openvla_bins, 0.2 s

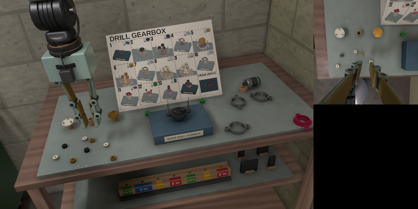R -211 47 872, 13 81 57, 99 -10 -8, 28. Camera 637, -11 -82 -56

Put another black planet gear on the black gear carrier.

111 155 141 126 108 114 40
